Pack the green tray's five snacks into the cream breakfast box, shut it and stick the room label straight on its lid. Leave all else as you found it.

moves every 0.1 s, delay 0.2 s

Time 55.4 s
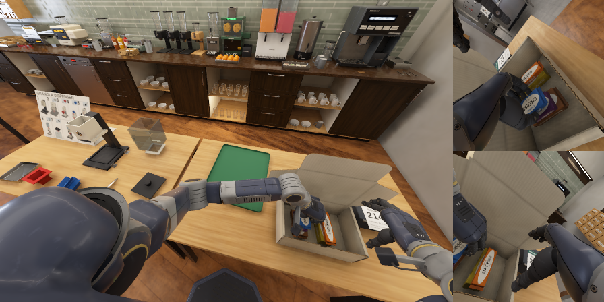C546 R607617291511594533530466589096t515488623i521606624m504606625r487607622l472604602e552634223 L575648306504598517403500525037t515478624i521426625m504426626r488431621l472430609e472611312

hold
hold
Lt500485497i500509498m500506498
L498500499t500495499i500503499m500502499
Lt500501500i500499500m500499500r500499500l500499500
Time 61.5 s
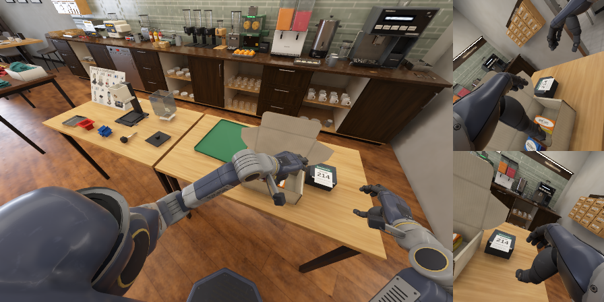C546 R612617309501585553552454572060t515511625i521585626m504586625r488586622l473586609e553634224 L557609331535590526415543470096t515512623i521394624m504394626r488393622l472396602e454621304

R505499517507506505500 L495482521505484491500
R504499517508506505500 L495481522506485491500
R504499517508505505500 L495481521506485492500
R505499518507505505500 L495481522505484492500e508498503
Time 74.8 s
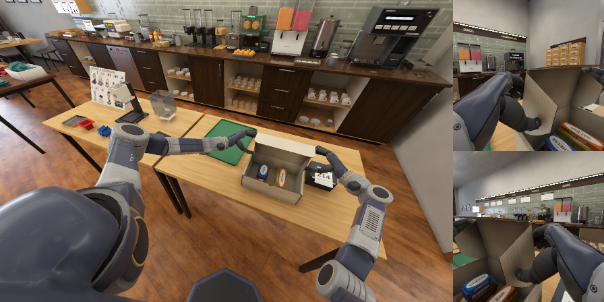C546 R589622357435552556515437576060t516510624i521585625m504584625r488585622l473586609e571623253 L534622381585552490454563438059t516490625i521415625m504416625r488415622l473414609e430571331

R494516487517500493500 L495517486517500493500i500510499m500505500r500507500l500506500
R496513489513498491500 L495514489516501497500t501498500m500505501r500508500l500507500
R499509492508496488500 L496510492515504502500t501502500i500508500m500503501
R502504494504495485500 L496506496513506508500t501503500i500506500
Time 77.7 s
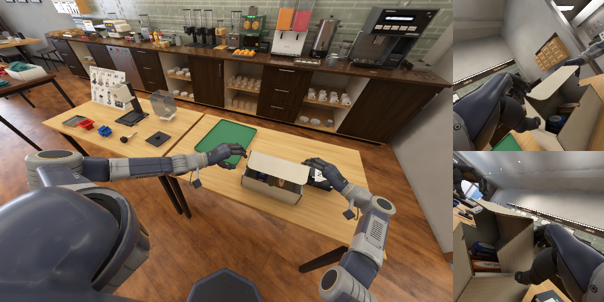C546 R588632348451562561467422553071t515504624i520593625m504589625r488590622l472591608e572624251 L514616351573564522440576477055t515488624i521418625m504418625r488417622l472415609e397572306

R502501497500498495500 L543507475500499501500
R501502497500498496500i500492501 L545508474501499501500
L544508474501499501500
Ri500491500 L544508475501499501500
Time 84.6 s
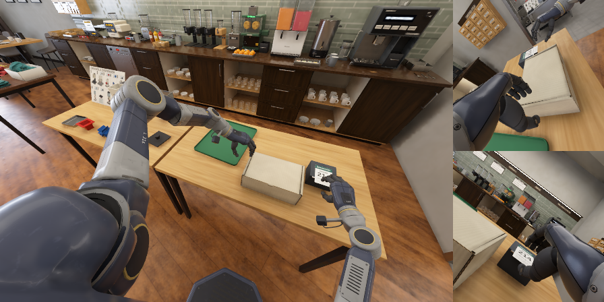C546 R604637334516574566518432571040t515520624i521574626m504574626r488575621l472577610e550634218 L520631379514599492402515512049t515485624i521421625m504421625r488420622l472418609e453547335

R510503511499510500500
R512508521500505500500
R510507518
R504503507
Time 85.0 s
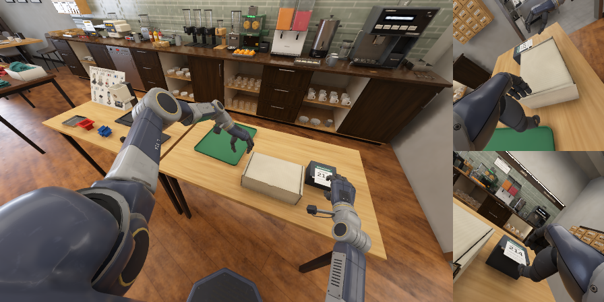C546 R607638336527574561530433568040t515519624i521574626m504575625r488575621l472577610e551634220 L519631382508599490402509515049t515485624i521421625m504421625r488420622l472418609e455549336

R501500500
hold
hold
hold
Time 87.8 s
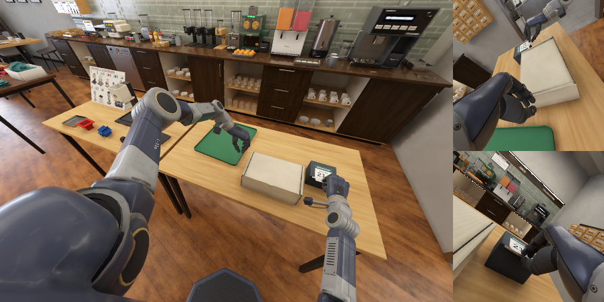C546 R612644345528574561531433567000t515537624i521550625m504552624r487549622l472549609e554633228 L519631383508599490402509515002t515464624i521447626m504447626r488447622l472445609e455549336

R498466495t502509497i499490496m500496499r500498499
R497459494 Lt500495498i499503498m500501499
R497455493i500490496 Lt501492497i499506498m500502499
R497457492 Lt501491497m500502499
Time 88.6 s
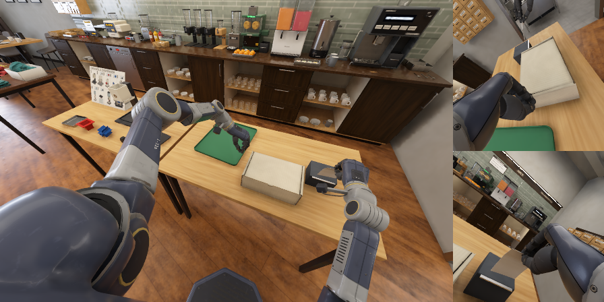C546 R611617342528574561531433567000t515539623i521549625m504552625r488546621l472549609e555633233 L519631383508599490402509515000t515459624i521449626m504450625r488449622l472447609e455549336

hold
hold
L500499498
L500499497
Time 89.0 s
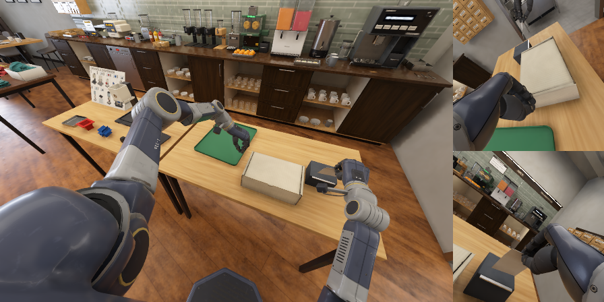C546 R610617342528574561531433567000t515539623i521549625m504552625r488546621l472549609e555633233 L519631383508599490402509515000t515459624i521449626m504450625r488449622l472447609e455549336

Rm501496497
hold
hold
R479495506504502499500
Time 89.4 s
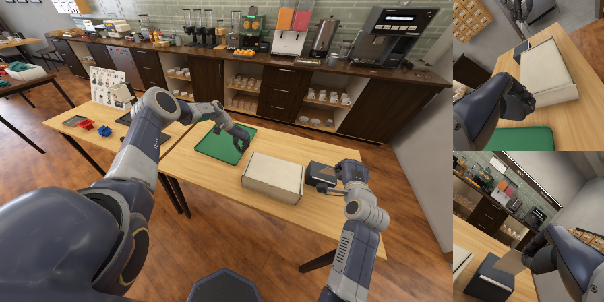C546 R610617342528574561531433567000t515539623i521549625m504551624r488546621l472549609e555633233 L519631382508599490402509515000t515459624i521449626m504450625r488449622l472447609e455549336

R459492512509503497500
R451492514510502497500
R451496513509502498500
R452501512508502498500
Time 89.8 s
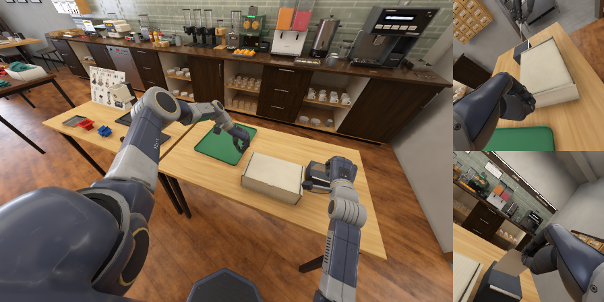C546 R599615346531568566531427561000t515539623i521549625m505551624r488546621l472549609e552633230 L519631382508599490402509515000t515459624i521449626m504450625r488449622l472447609e455549335

R453504511507502498500 L500499499
R452506511507502498500
R451506511507501498500
R450505511507501498500
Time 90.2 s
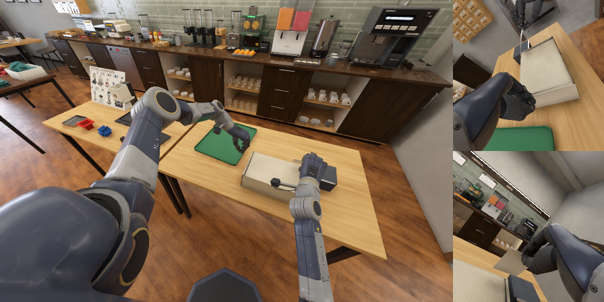C546 R578616352535560572530420551000t515539623i521549625m505551624r488546621l472549609e549633227 L519631382508599490402509515000t515459624i521449626m504450625r488449622l472447609e455549336

R452505510507502499500
R468502506505501499500
R488500502
hold
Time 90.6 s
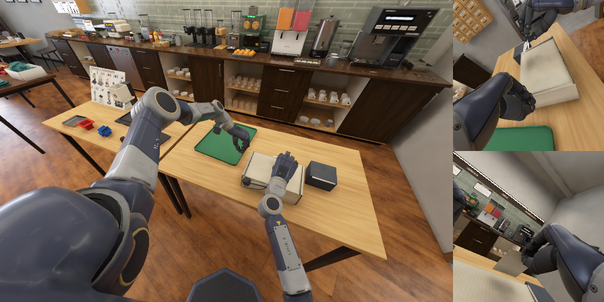C546 R557618357538551577529414542000t515539623i521549625m505551624r488546621l472549609e546633230 L519631382508599490402509515000t515459624i521449626m504450625r488449622l472447609e455549335

hold
hold
hold
R501499498
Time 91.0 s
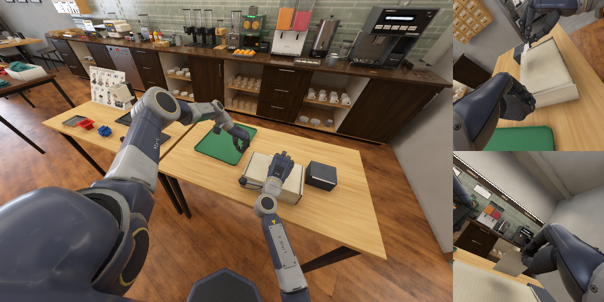C546 R556618358538550577529414542000t515539623i521549625m505551624r488546621l472549609e546633231 L519631382508599490402509515000t515459624i521449626m504450625r488449622l472447609e455549336

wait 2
R501505498501498502500
R501511498502496503500
R500515498
R499517496
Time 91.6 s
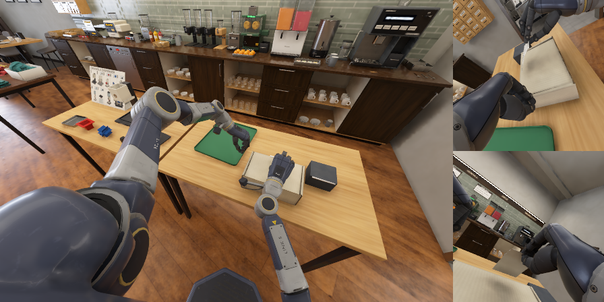C546 R556619357537551578529414542000t515539623i521549625m505551624r488546621l472549609e546633231 L519631382508599490402509515000t515459624i521449626m504450625r488449622l472447609e455549335

R498519493499500501500
R497519489498500501500i499492497m500495498 L503499497
R496520488496500502500 L519500492e508505501
R496520489496500502500 L537501486e511512502
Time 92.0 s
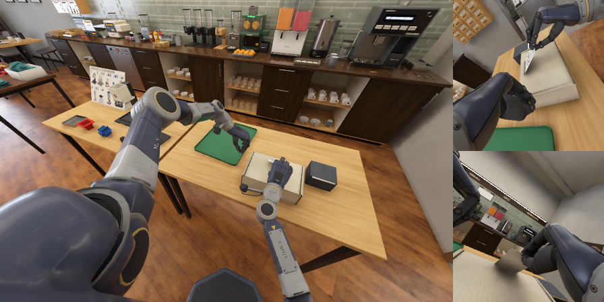C546 R555628355534551579530415542000t515539623i521549625m505551624r488546621l472549609e548634226 L519631382508599490402509515000t515459624i521449626m504450625r488449622l472447609e455548335

R497519491496500501500 L545501484e513515501
R498517493497500501500 L546501484e518516501
R499510495 L545501484e521516500
Rt502509497m500496497r501497499 L544502484e526513498
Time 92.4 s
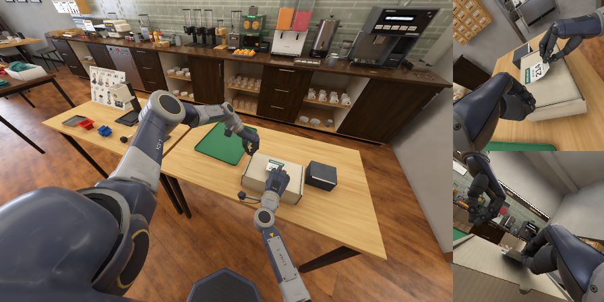C546 R554636352533556576532418547000t515539623i522549625m504551624r488546621l472549609e549634224 L532632378508599490402509515000t515459624i521449626m504450625r488449622l472447609e459552336

L540505485e527511496
L535509485
L527513486
L518517488
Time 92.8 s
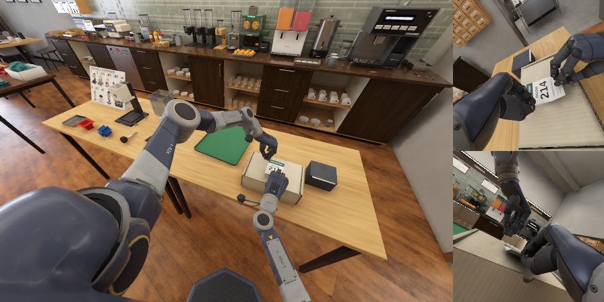C546 R553638351533557576532418548000t516537624i522548625m504550623r488547622l472549609e550634223 L551633371507599490402509515000t515459624i521449626m504450625r488449622l472447609e469557335

L509515493
L502510497
Ri499493497m500498499 L499504499
L499503499t501492497i499506498m500501499
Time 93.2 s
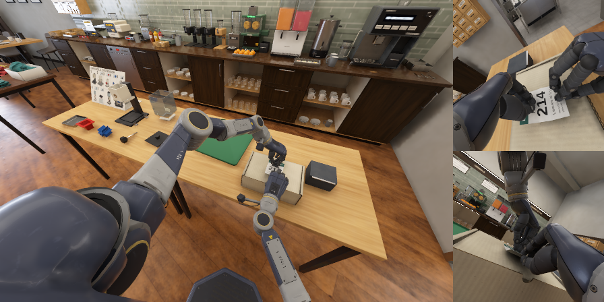C546 R553638351532557575532418548000t516537624i522548625m504550623r488547622l472549609e549634223 L560640367508599490402509515000t515459624i521449626m504450625r488449622l472447609e476562333

Lt502487495i499508497m500503498
Rt502511496i498495498r501497498
Rt501509498i499496499
Rt500503499i500499500m500499500r500499500
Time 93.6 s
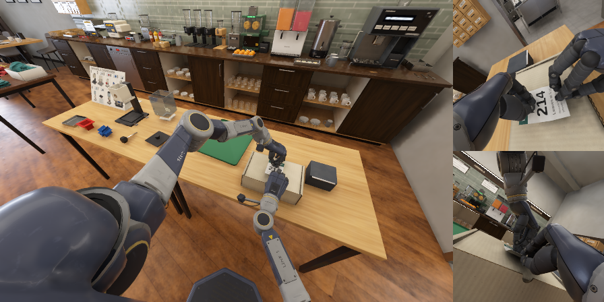C546 R553638351533557575532418548000t516537624i522547624m504550623r488546622l472549609e550634224 L560640367508599490402509515000t515458623i521449626m504451625r488449622l472447609e477563333

R500499499t500499500i501501500m500501500r500501500l500501500
R500499500t500497500i500501501m500502500r500502500l500502500
R500498500t500497500i500503501m500504500r500504500l500504500
Rt500496500i500505501m500505500r500505500l499505500
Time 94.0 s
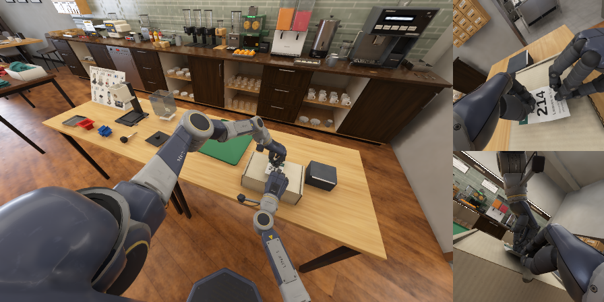C546 R553638351533557575532418548000t516536624i522548625m504550623r488547622l472549609e550634223 L560640367508599490402509515000t515457623i521449626m504451624r488449622l472447609e477563333

R499498499t500493500i500510500m500508501r500516501l499514501
R499498499t499493500i500511500m500508502r500513500l500511500
R499498498t499494500i500510500
R498498496t499495500m500503501l501503500
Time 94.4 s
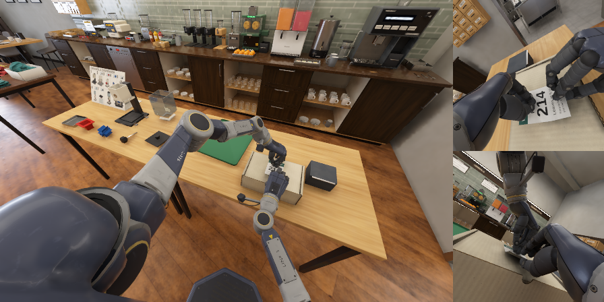C546 R553638351533557575532418548008t516531624i522552626m504556623r488554622l472556609e549634224 L560641367508599490402509515000t515457623i521449626m504451624r488449622l472447609e476563333

R497498492i499502500
R494497487t499498500
R496496483t500502500 Lt502488496
R510491478499499500500t500506500m500501500 L498496496
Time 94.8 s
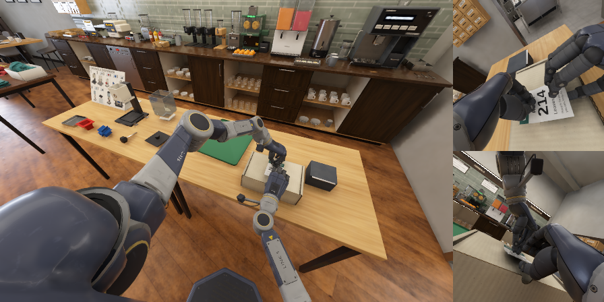C546 R553638350533557575532418548022t515525624i521562626m504562625r488563622l472564609e550634222 L560641367508599490402509515000t515457623i521449626m504452624r488449622l472447609e476563333

R525485474498498500500t500507500 L497492492
R536482476496494500500t500505500 L492494482
R538482481494490499500 L488499473
R530484486495490499500 L491502480
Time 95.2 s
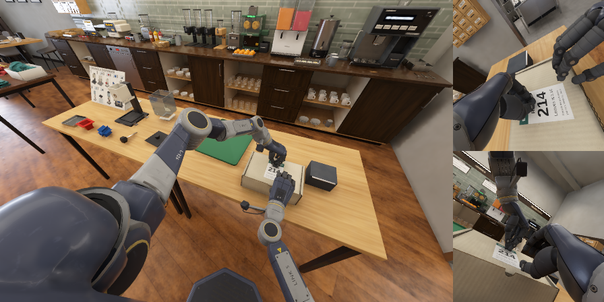C546 R557634340531558575532419550018t515529624i521562626m504562625r488563622l473565609e554634213 L559639365508599490402509515000t515457623i521449626m504451624r488449622l472447609e475561334

R522488490496492499500 L496503493
R520491493496494499500e506498495 L499504499t501496499i499505498m500501500
R519491493497494499500e512498497 L500505499t500499499i500503499m500500501
R519491492497493499500e517498497 Lt500499499
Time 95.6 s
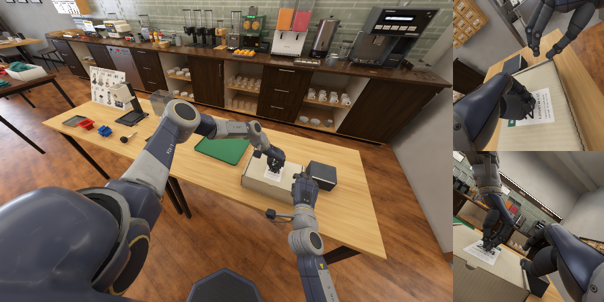C546 R570628334522564574523423560016t515531624i521562626m504563625r488563622l473565609e556632204 L556640359508599490402509515000t515457623i521449626m504451624r488449622l472447609e468557336

R521491491496493499500e523497498 Lm500499500
R520490492496493500500e531494497 Lm500499500
R520491492496494500500e539489496
R514492495497496499500e531490497 L499498498
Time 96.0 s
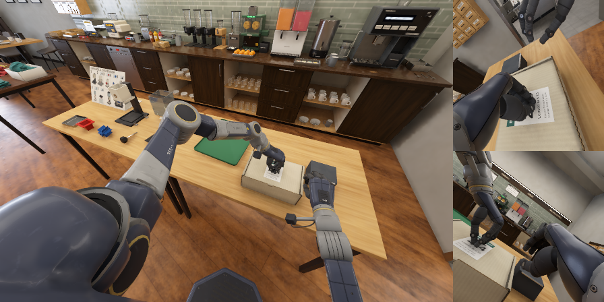C546 R579624331515568572516427566016t515531624i521562626m504563625r488563622l473565609e563631202 L556641359508599490402509515000t515459624i521449626m504451625r488449622l472447609e468558336

Re513496500 L498493495
R500499499 L493493487
R499499498501500500500 L488497477
R499499498 L490503479
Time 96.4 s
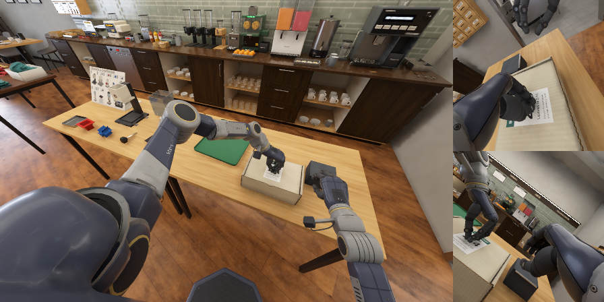C546 R584621329511571570511430570016t515531624i521562626m504563625r488563622l473565609e575627201 L555640358508599490402509515000t515459624i522449626m504451625r488449622l472447609e467557335

R499500499500500500500 L496507490
L499506497t501497499
hold
hold
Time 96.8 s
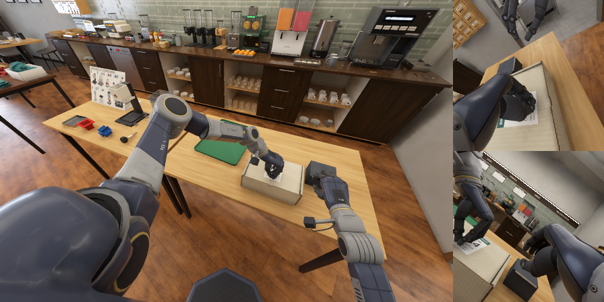C546 R585621329511571570511429570016t515531624i521562626m504563625r488563622l473565609e576627201 L553642351508599490402509515000t515459624i522449626m504451624r488449622l472447609e463554336

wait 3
R498499499
hold
hold
R499500500t500498500i500502500m500502500r500502500l500503500 L498488501
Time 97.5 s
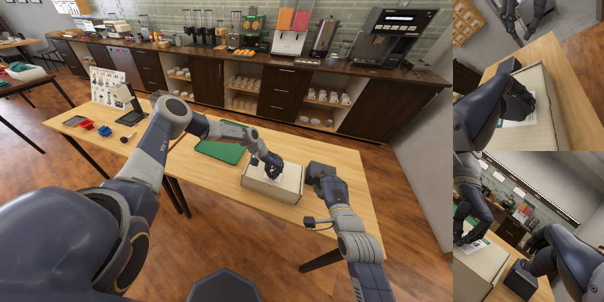C546 R584621329511571570511429570016t515531624i521562626m504563625r488563622l473565609e576627201 L552642351508599490402509515000t515459624i522449626m504451624r488449622l472447609e462554336

Rt500489500i500511500m500510500r500510500l500510500 L493476503500499499500t500501500i500499500m500497501r500497500l500497501
Rt500486500i500514500m500514500r500514500l500512500 L477475508501497496500t500509501i500490501m500491501r500492500l499491501
Rl500511500 L460482515502494493500t500516501i500483500m500486501r500488500l500484501
R498499498 L452486520502492490500t500516501i499483500m500484500r500484500l500487500
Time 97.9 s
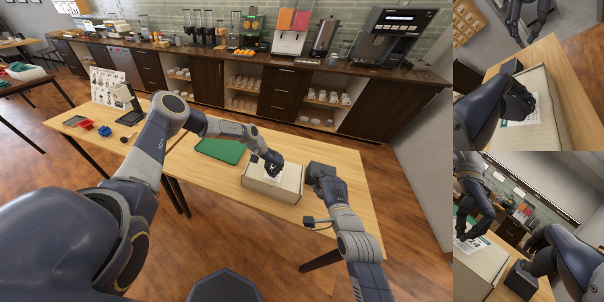C546 R584621329511571570511429570022t515528624i521566626m504566625r488566622l472568609e575628201 L551637351508599490402510514000t515459624i522449626m504450625r488448622l472447609e460550336

L449487521502492490500m500487500
L449488521502492490500r500493500l500494499
L451488521502493490500
L451487521502493491500
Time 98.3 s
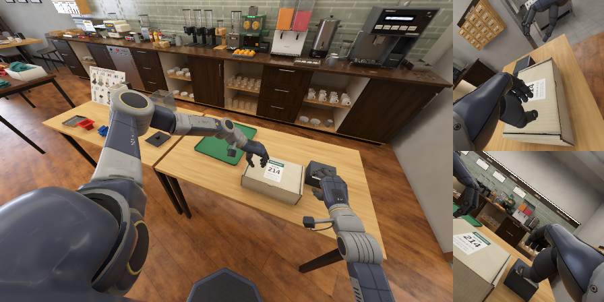C546 R584621329511571570511429570044t515517624i521577626m504577625r488577622l472579609e576628200 L530629361524597496403524503030t515476625i521430626m504431625r488431622l472431610e430551331

L454488519502493492500
L472493511502495495500
L491498503
L501500500500500500500
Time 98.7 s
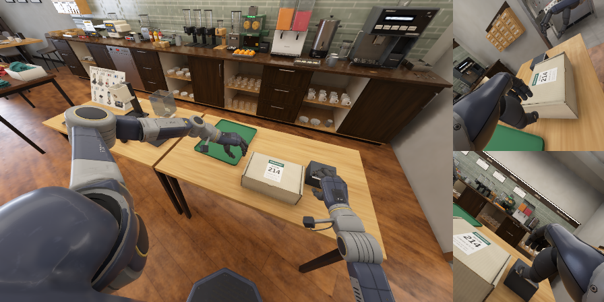C546 R584621329511571570511429570045t515517624i521577626m504577625r488577622l472579609e576628201 L510624371537593503407537493032t515477625i521430626m504430625r488430622l472427609e413556323

L502500499
hold
hold
hold
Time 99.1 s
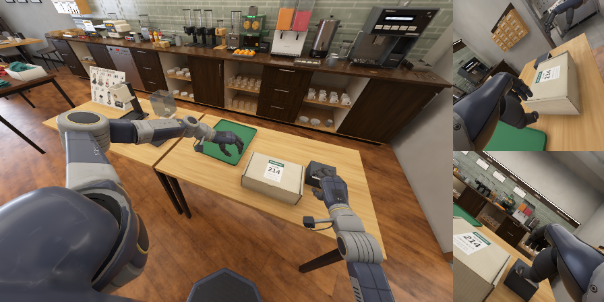C546 R584621329511571570511429570045t515517624i521577626m504577625r488577622l472579609e575628201 L509624371537593503408538493032t515477625i521430626m504430625r488430622l472427609e413556323

hold
hold
hold
hold
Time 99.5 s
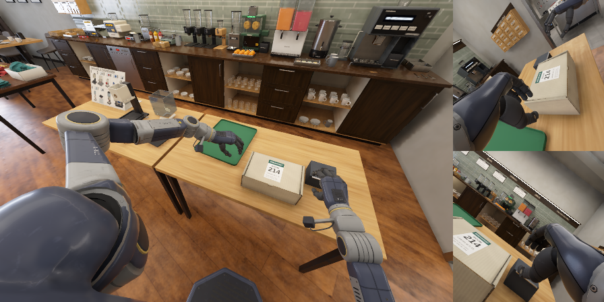C546 R584621329511571570511429570045t515517624i521577626m504577625r488577622l472579609e576628201 L509624371537593503408538493032t515477625i521430626m504430625r488430622l472427609e413556323

hold
hold
hold
hold
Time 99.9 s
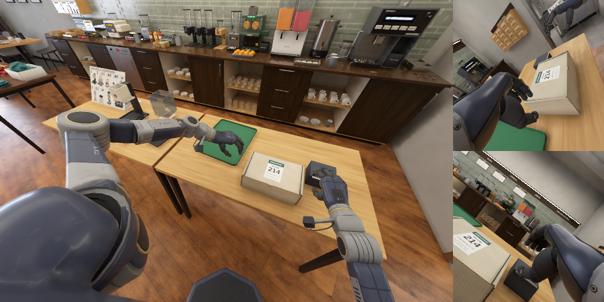C546 R584621329511571570511429570045t515517624i521577626m504577625r488577622l472579609e576628201 L509624371537593503408537493032t515477625i521430626m504430625r488430622l472427609e413556323

hold
hold
hold
hold
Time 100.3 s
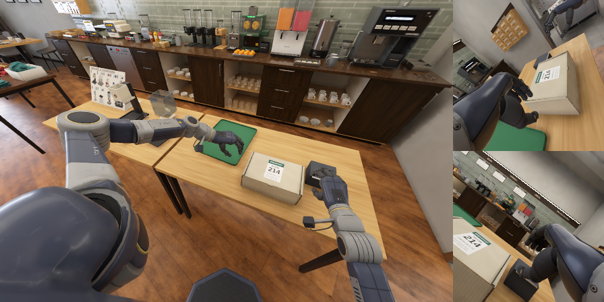C546 R584621329511571570511429570045t515517624i521577626m504577625r488577622l472579609e576628201 L509624371537593503408537493032t515477625i521430626m504430625r488430622l472427609e413556323

done
